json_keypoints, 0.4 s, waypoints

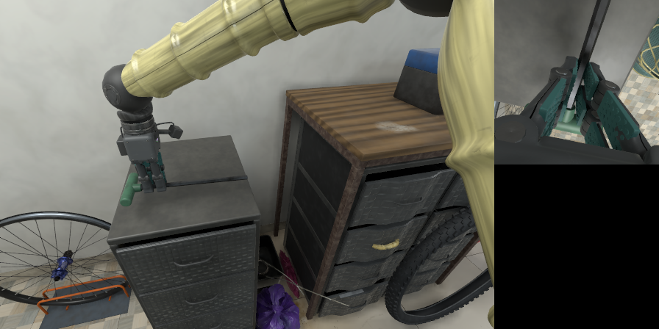R 549 303 927, 0 1 -100, -94 -33 -1, 11. Base. Head 8 34. Camera 138 13 1290, 82 12 -57, 15 -99 0
{"arm": {"points": [548.4, 302.0, 1046.8, 563.3, 308.6, 926.9, 534.2, 298.3, 926.7]}, "base": [0.0, 0.0, 0.000], "head": [0.146, 0.601]}

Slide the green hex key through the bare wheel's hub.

{"arm": {"points": [535.4, 149.9, 1064.0, 546.0, 154.0, 944.1, 526.4, 146.9, 943.9]}}
